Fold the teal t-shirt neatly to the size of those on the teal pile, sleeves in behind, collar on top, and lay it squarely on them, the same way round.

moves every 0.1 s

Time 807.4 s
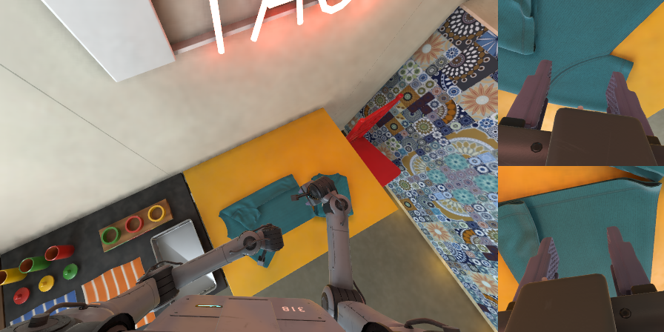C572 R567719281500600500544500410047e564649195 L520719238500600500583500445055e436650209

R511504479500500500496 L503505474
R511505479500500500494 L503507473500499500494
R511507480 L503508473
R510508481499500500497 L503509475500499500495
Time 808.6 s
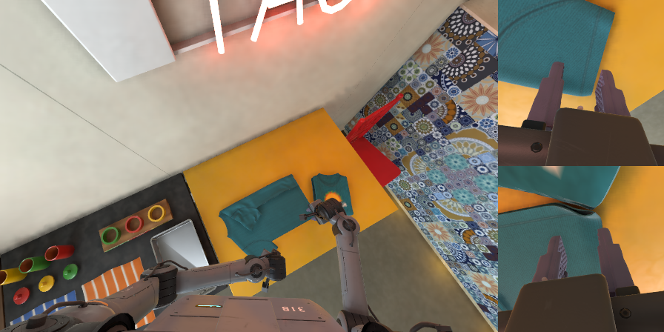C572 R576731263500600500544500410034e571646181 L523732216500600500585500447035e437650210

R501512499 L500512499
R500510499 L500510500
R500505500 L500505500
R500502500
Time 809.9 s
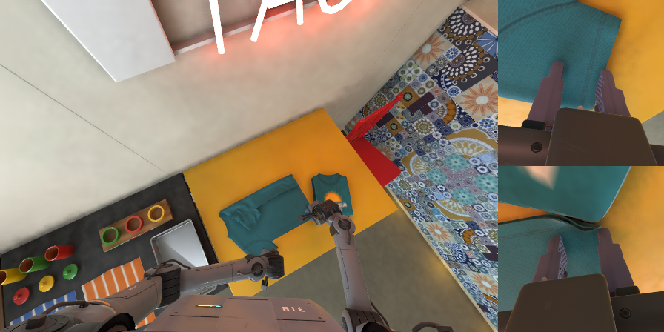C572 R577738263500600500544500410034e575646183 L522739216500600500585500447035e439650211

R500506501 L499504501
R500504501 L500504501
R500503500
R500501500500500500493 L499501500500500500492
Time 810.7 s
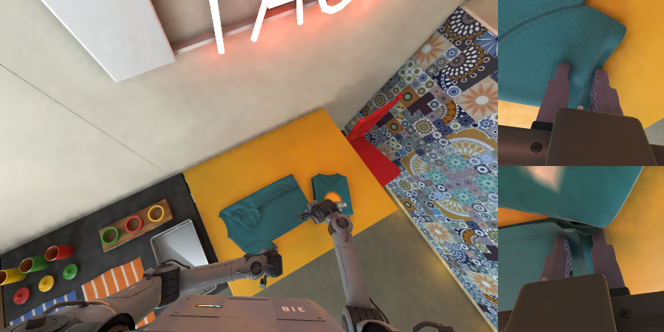C572 R576740264500600500544500410018e575646185 L521740217500600500585500447025e438650211

R498501502 L497501501500500500492
R499501502500500500496 L497501501500500500490
R498501503 L496501501500500500496
R498501502500500500496 L496501501500500501494
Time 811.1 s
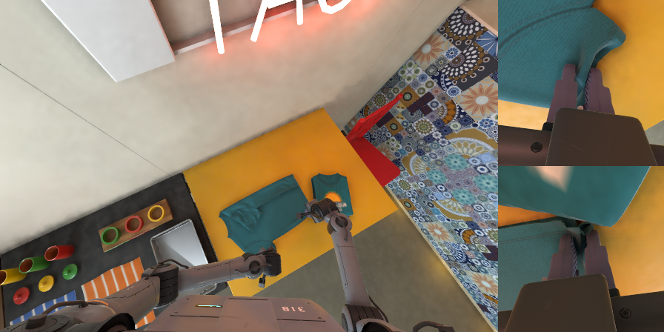C572 R576740266500600500544500410009e575647185 L520740218500600500585500447008e437650211

R498501503 L496501501
R499501502500500500495 L497501501500500500495
R498501503 L497501502
R498501503 L497501501
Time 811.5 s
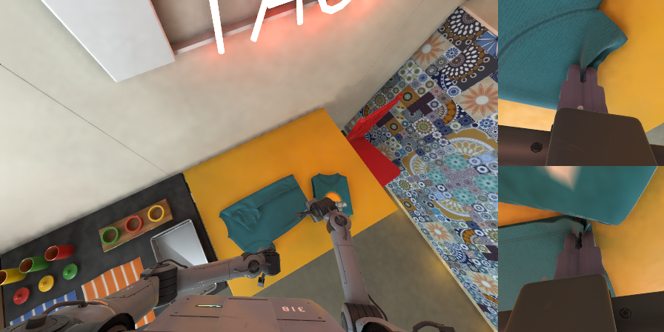C572 R575740266500600500544500410004e575647186 L519740218500600500585500447004e436650211

L497501501
hold
hold
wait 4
Le500500506
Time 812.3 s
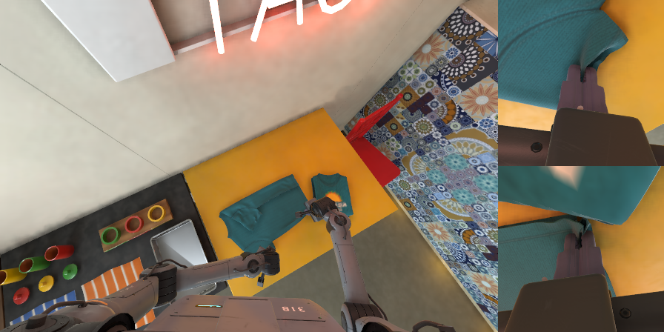C572 R575740267500600500544500410004e575647187 L519740218500600500585500447004e436650211

Re504500502 Le501499515
Le503498521
Le505498523
Le507497524
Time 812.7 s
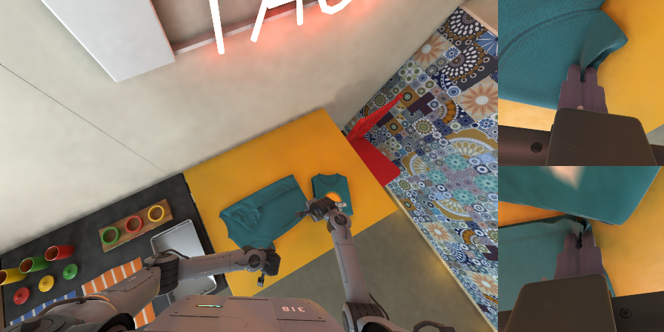C572 R575740267500600500544500410004e576647187 L519740218500600501585500447004e437649219

Le509496524
Le511495525
Le513494526
Le515492527
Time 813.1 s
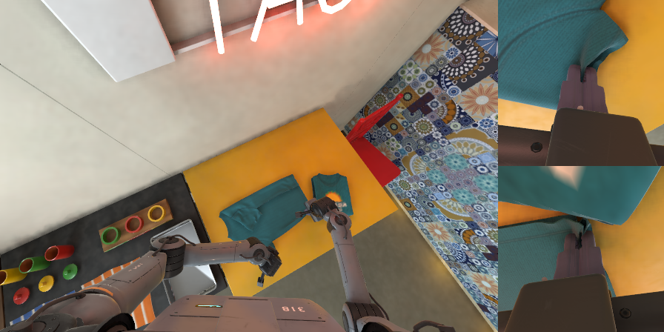C572 R575740267500600500544500410004e576647187 L519740218500600501585500447004e441647231

Le518490527
Le520488527
Le520488525
R499500500499500499500 L499498500499502500500
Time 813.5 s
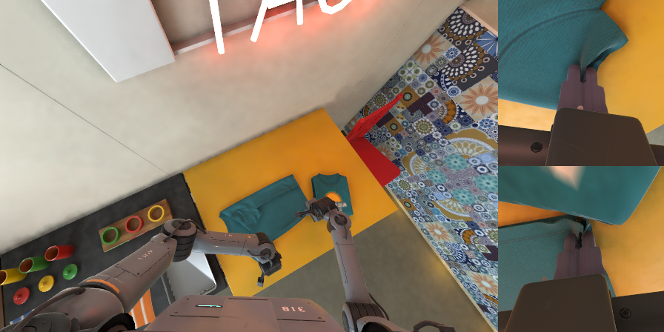C572 R575740267500600500544500410004e576647187 L519740219500600501585500447004e449642242

R499499500498500499500 L499495500499504499500e501496509
R499498500497500499500 L498493500499504498500e497496508
R500497501497500499500 L499491502499505498500
R500497501497500499500 L499490502498506498500
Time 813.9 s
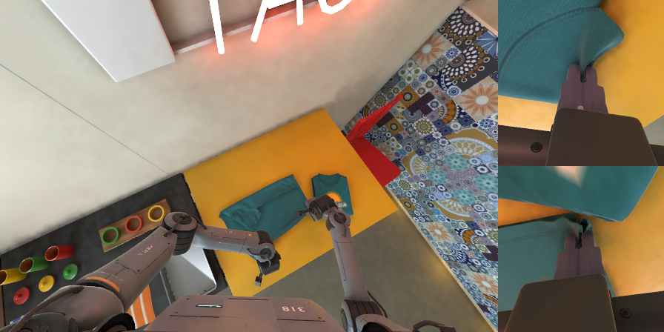C572 R575740267501600497544497410004e575647188 L518738219502600499582498443004e448640246

R499497501497500498500 L499489502498506498500
R499496501497500498500 L498489504498506498500
R500496502497500498500 L497489505498506498500
R499496502496500498500 L497488507498507497500
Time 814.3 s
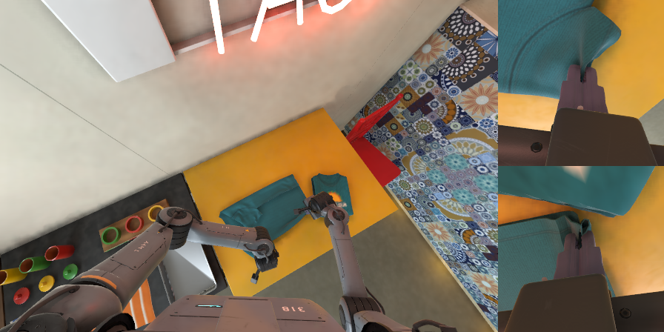C572 R575738267504600492543491410004e575648191 L518732221505600495576493435004e445639250

R499496502496500498500 L496488508497507497500
R498496503496500498500 L495488509497507498500
R499496503496500498500 L495488509497508498500
R499496503496500498500 L494489511497508497500
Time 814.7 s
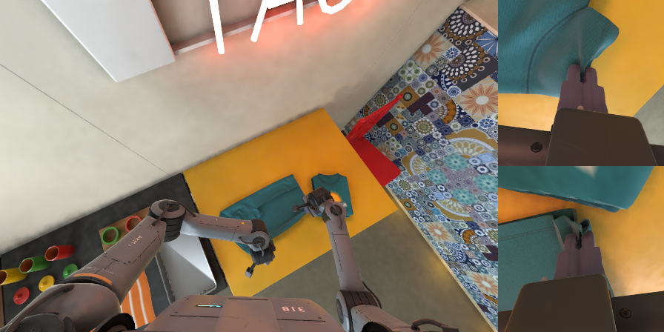C572 R574736268507599486543484411004e574648194 L516727224508599490567487427004e441636255

R498496504496500498500 L493489513497508497500
R497497505496500498500 L491490515497509498500e490489516
R498497504496500498500 L491491515497509498500e491488516
R498497504495500498500 L491492516497508498500
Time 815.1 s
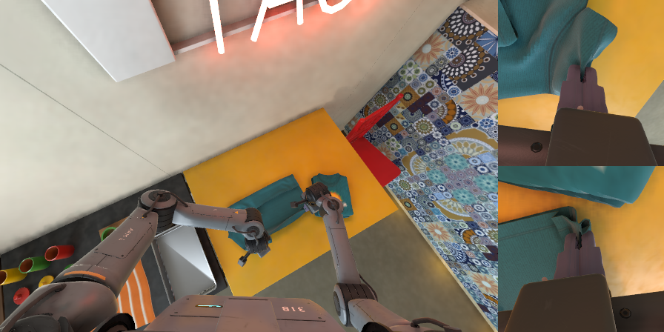C572 R573735270509598481543479412004e572649199 L512723230511598486558482421004e436631262

R497497505495500498500 L491493516496508498500
R497497506496500498500 L490495517496509498500
R498498505496500497500 L491496518496509498500
R498499505495500497500 L491497518496509498500
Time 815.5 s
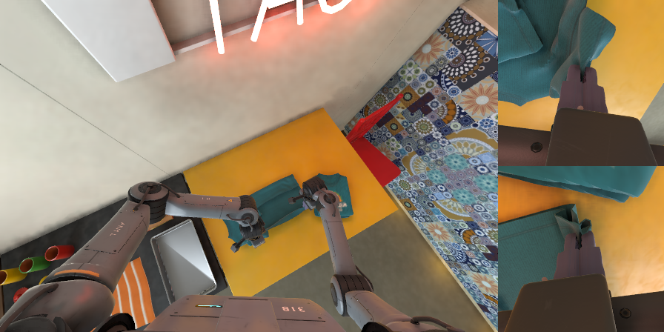C572 R572733273513596474542471414004e571649204 L508720238511597478545475414004e431627266

R498499505495500498500 L490498518496509498500
R497499505495500498500 L490500518496509498500
R497500505496500498500 L490502516496508498500
R498500505496500498500 L491504516496508499500
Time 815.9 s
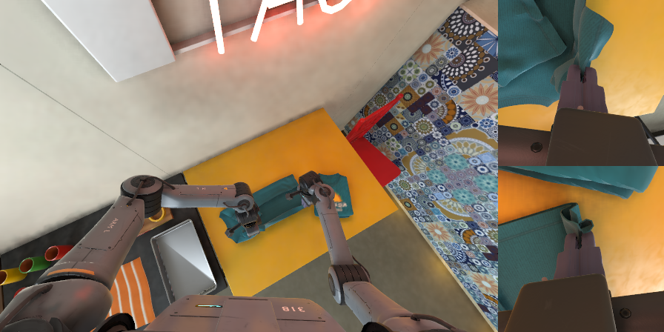C572 R571733275516593467541463416004e571649211 L504720246511595470533468411004e429623270

R498501504496500498500 L492505515496508499500
R498501504495500498500 L493506514497508499500
R498501504495500498500 L492507513497509499500
R498502504496500498500 L493508512496508499500
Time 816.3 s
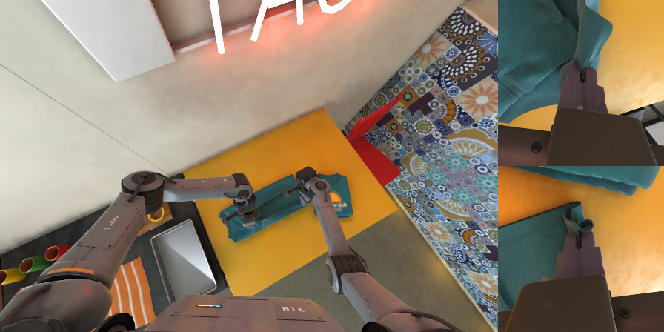C572 R570733277518590461540457419004e570648217 L501722252508593465522464410004e431621272

R499502503497500498500 L494509511496508499500
R499502502497500498500 L495510509497508500500
R499503502496500498500 L495510508497507500500
R499503502496500498500 L496510506497507500500
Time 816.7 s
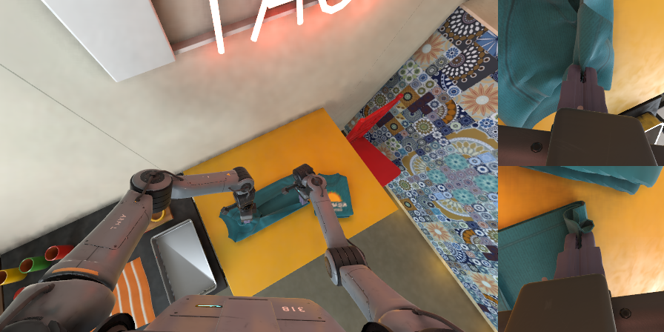C572 R569734278521588457538452421004e569647223 L498726256505591459511458410004e437621273

R499502502497500498500 L497510506497507500500
R500502501497500498500 L498510504497506500500
R500503501497500499500 L498510503497506500500
R499503501497500499500 L498509502497505500500
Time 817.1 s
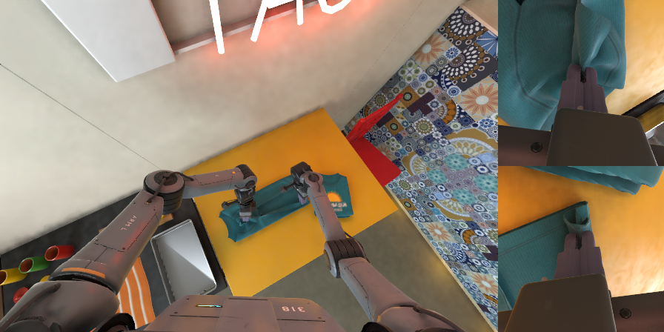C572 R569736279523584452537446424004e568646228 L497731259500588453501453412004e445621272

R500502501497500499500 L499508502498505500500
R500502500498500499500 L499508501498505500500
R500502500498499499500 L500507500498504500500
L500504500
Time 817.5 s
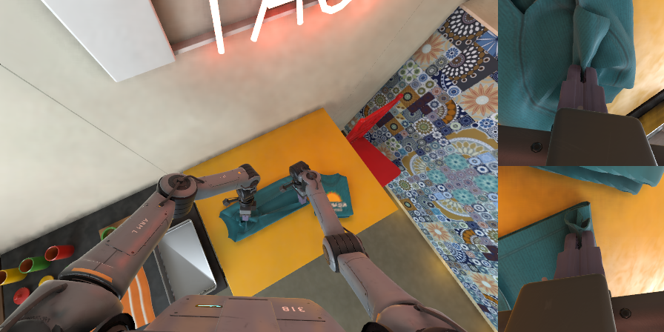C572 R569737279525582449536443426004e568645232 L496734259497587451495450413004e453622269

hold
hold
hold
hold
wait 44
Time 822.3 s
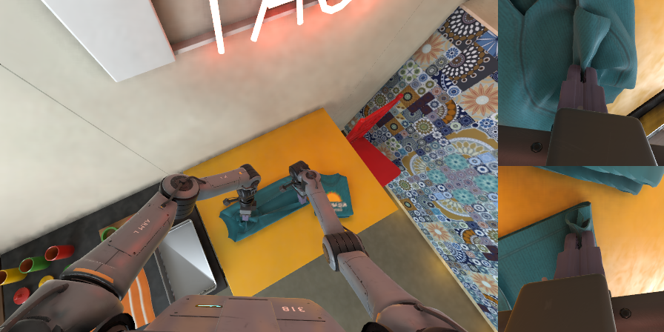C572 R569737279525582448536443427004e568645232 L496735259496587450495450413004e453622269

R500500500501500500510 L500500500501501500510
R499500501504500501507 L500500501504500500509
R499499501507500503514 L500499503507500499517
R499499502508500504500 L501499504509500499500e482495508
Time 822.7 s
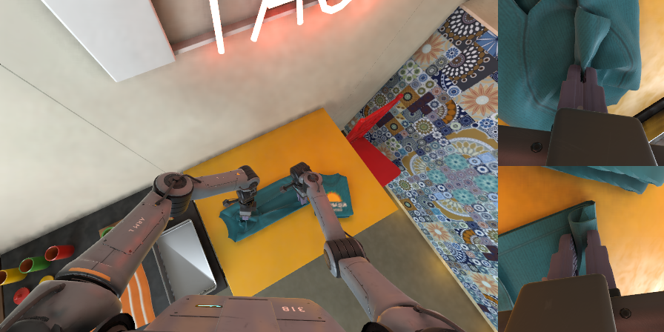C572 R569737279523586455538450422014e569646228 L496734260497590457494457410004e449622270

R499500502508500505511 L501499504510500499526e484495507
R499500503509500505500 L501499504510500499500
R499500503509500504507 L500500504510500499534
R499500503509500504500 L500501504509500499500
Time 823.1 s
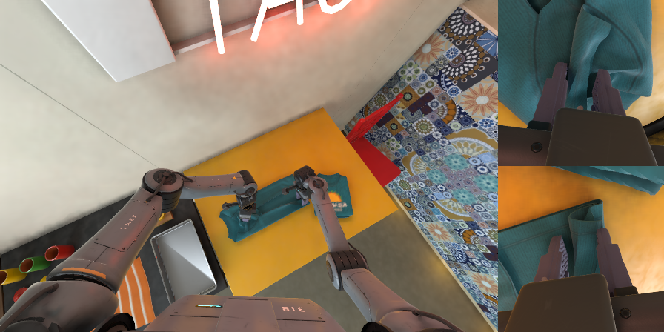C572 R568736281517593467541463417032e570648219 L497734262498596471494471404036e443620273

R498500504509500505507 L500500505509500500517
R498500503509500505500 L500500505510500500500
R498501503509500504503 L500501504510500499505
R499501502508500504500 L500501503509500499500
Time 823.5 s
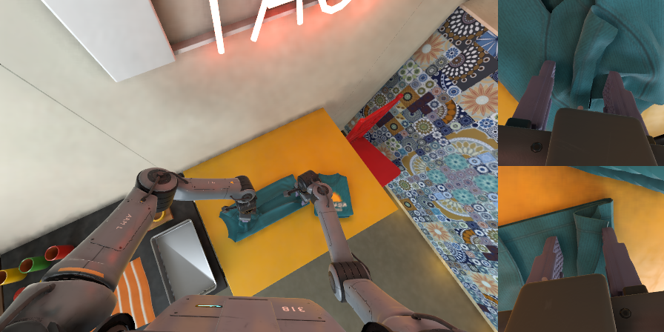C572 R567737282511597479543476413042e571649212 L497735264499599484494484402051e439620273

R499501502508500505500 L500501502510500500500
R500501501509500505500 L501502501510500500500
R500502500509500504500 L500502499509500499500
R500502499509500504500e507499484 L500500500509500499500
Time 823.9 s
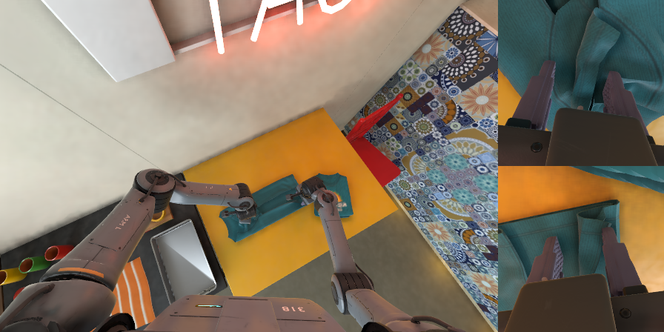C572 R567737282504600492544491411042e572649205 L497735264500600498493498400051e437621273

R500501500509500504500 L499499500509500499500
L501499499506500499500
R500501500501500501500
R499500501
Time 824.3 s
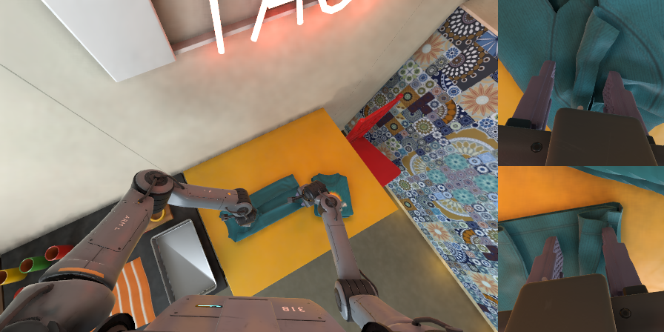C572 R567738282500600500544499410042e574649201 L497735264501600507494507400051e436621272

hold
hold
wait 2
R500501499
hold
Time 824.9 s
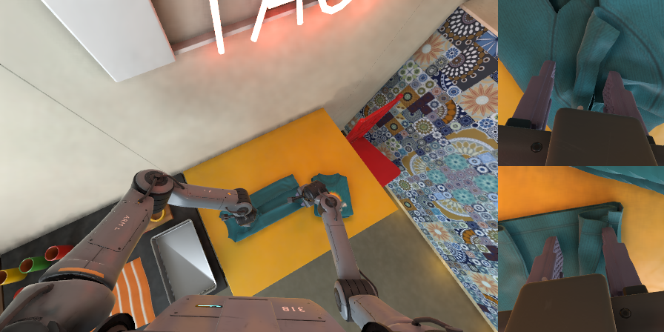C572 R567738282500600499544499410042e574649201 L497735264501600507494507400051e436621272

hold
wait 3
R499500501 L500500502
R499500502500500500497 L499501504
R499500503 L499501506
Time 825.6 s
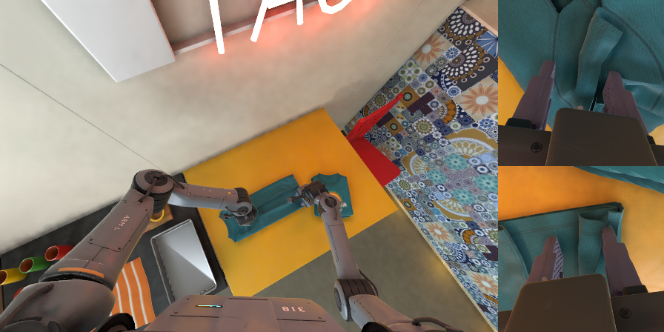C572 R567738283500600499544499410042e574649201 L497735265501600507493507400051e436621272

R498500503 L499500507
R498500503 L500500507
R498500504 L500500507
R498501504 L500500508
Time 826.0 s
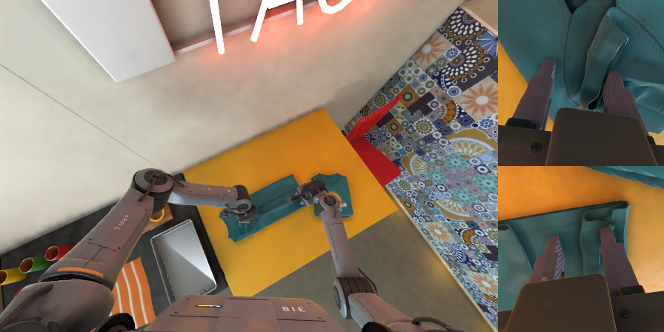C572 R566738284500600499544499410039e573649202 L497735268501600507494507400051e436620273

R498500504501500500497 L499500509
R498500504 L499500509
R498500504 L499500509
R497500505 L499500510e504496504
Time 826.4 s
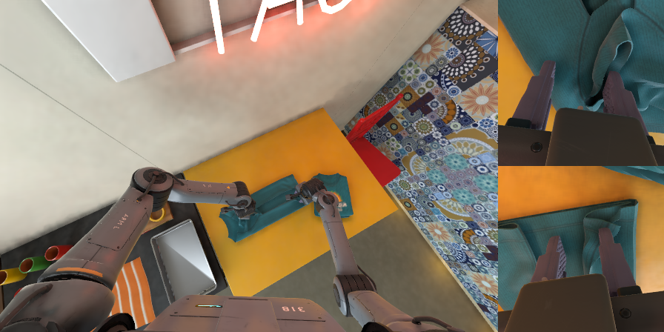C572 R565738286500600500544500410036e573649204 L496735272501600507493507400051e436620274

R497500506500500500496 L499501510
R498500506 L500500509
R498500505 L499500509
R497500505 L499500510
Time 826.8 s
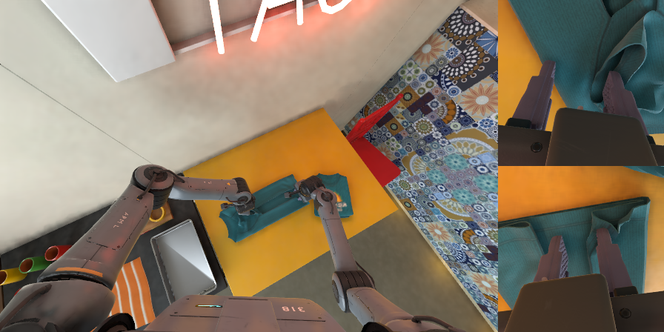C572 R564738288500600500544500410032e573649206 L496735276501600507493507400051e437618275

R497500505500500500497 L499500510
R497500506 L500500510
R497500506 L500500510
R497499506 L499499510
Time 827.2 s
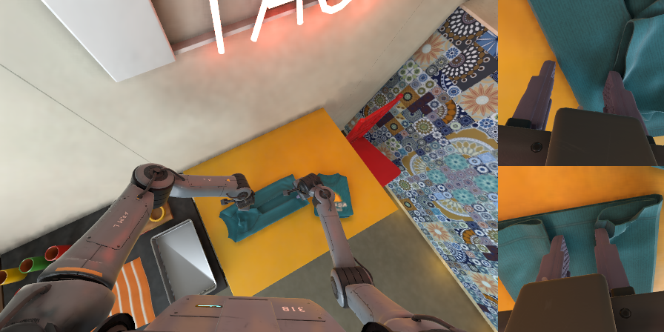C572 R563738290500600500544500410029e572649209 L496735280501600507493507400051e437617275

R497497505 L499497510
R498494505500500500497 L499495509
R499492504500500500496 L499493507
R499489503 L499490504
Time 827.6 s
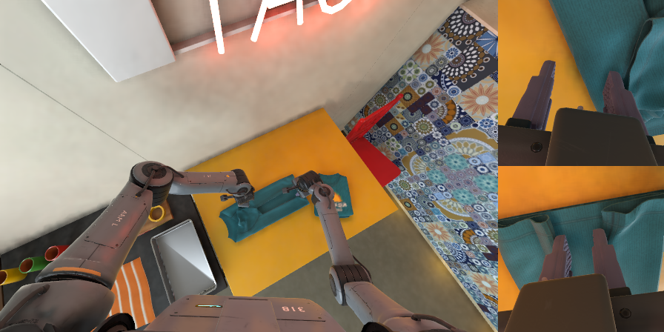C572 R562735293500600500544500410025e571649210 L495733285501600507493507400051e437616276

R499486501500500500503 L500487502
R499483501 L501484501
R500482501 L500483501
R500483500 L499483501
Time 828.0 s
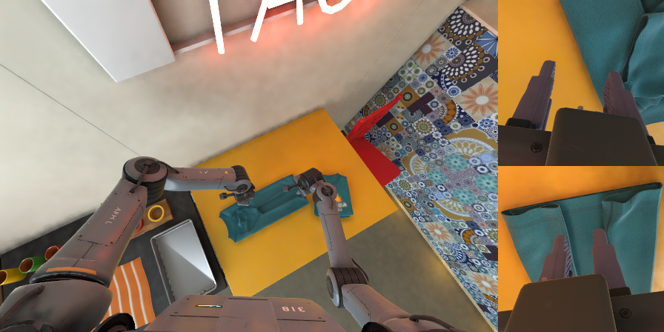C572 R562728293500600500544500410025e569649208 L495726285501600507493507400051e434613279

R500485500 L500485500e498491506
R500491500 L501492500
hold
R500500500 L500500500
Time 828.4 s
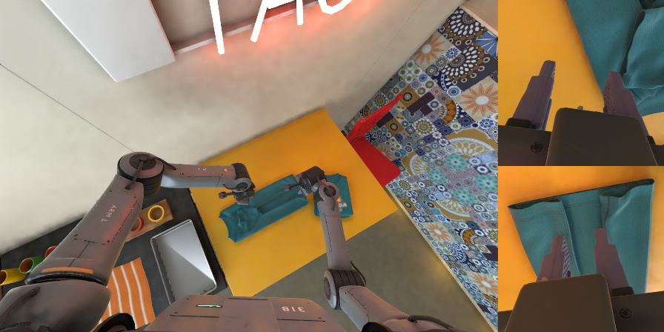C572 R562724293500600500544500410028e567650207 L495722285501600507493507400051e433610280

hold
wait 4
R500499501
hold
hold
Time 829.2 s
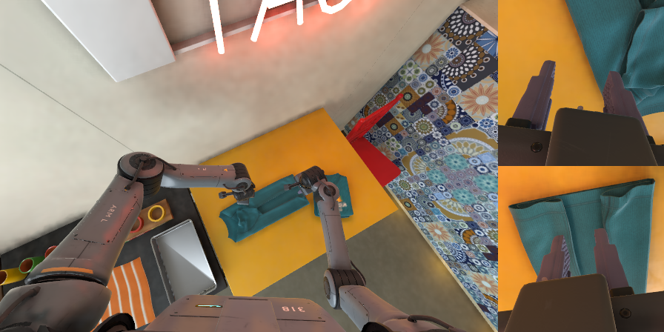C572 R562724294500600500544500410028e567649207 L495722286501600507494507400051e433610280

hold
R498500500500497500500 L500500501500501501500
R496500500500493500500 L500500503
R495500501500491500500 L500500504500502500500
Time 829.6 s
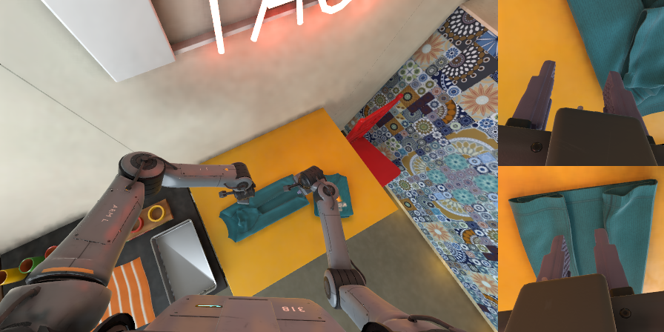C572 R561724294500600500550500414028e567649207 L495722286500600507492507401051e434610280

R495500501500490500503 L500500504
R494500501500489500500 L500500505499502500500
R493500501499489500500 L501500505499503500500
R493500501499488501500 L500500506
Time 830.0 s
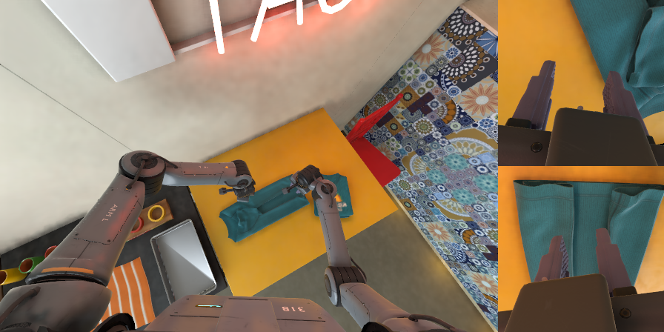C572 R558724294500600500564499423031e568649209 L496722288500600506489506401051e435609281

R492500501500487501500 L499500507500502500500
R493500500500486500500 L500500506500503500500
R493500501500486500500 L501500506500503500500
R492500501500485500500 L500500507499503500500
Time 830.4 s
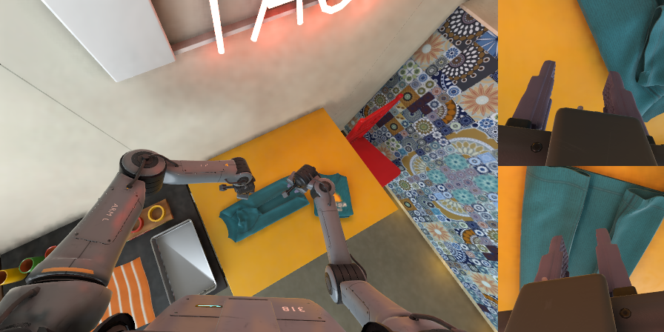C572 R555724295500600500579500439031e568649211 L496722291501600506484506401051e435609281

R491499501500484500503e505499508 L499500508499503500497
R491499501500484500500 L500500507500503500500
R492500502500484500500 L501501507500503500500
R491500501500484500500 L500501507499503501500
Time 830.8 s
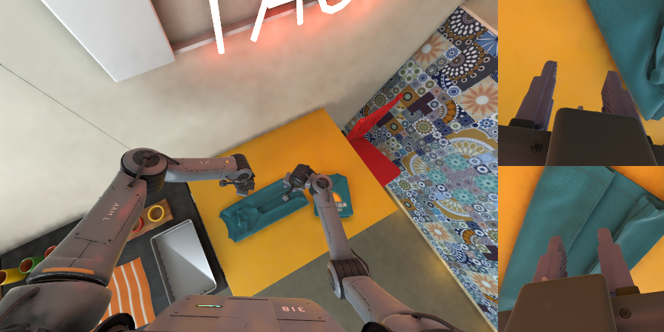C572 R551724295501600500592500461034e571649214 L496723295501600505480505402048e436608282

R490500501500483500500 L500500508499503501500
R490500501500483501500 L500500508500503500500
R490500501500483501500 L500500508500503500500
R490500501499482500500 L500500508499503500500
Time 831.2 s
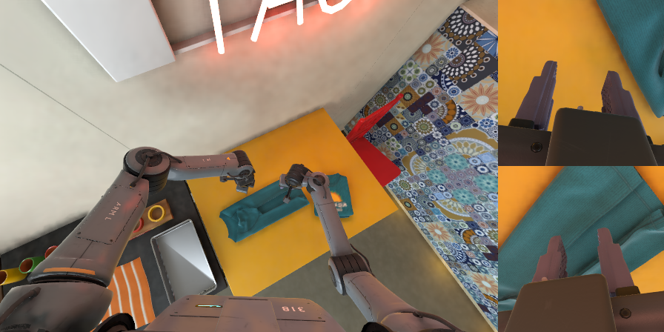C572 R546724295500600500599500486034e572648217 L496723298500600504475504403048e438607282

R491500502499482500503 L500500508499503500500
R491499502500483500500 L500500508500503500500
R490500500500483500504 L501500508500503500500
R490500501500482500500 L501500508499503500500
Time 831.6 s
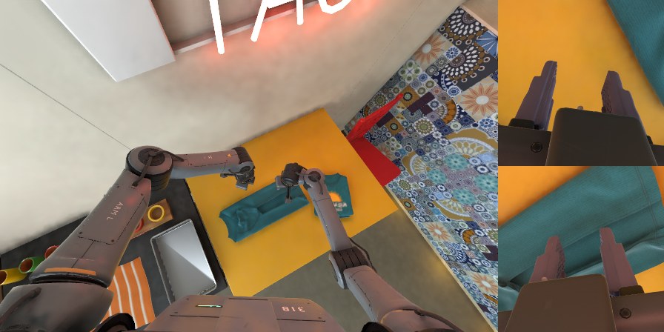C572 R542723296500600500599500514038e572647221 L496723302501600503471503404048e440606283

R490500502500482500500 L500500508499504500500
R491500502500483500500 L499500508500503500500
R491500501500483500500 L500500507500503500500
R491500501500483500500 L500500508499503501500
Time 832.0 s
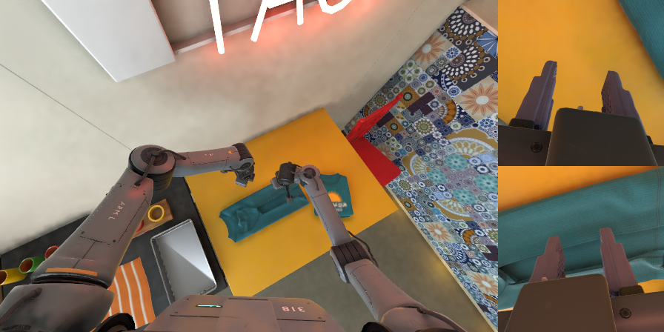C572 R538724297501600500593500537038e573646225 L496723305501600503466503406048e442606283

R491499501500484501503 L501501507499503500497
R491500501500485501500 L500501507500503500500
R491500501500484500500 L499500507500503500500
R492499501500485500500 L500500507500503500500
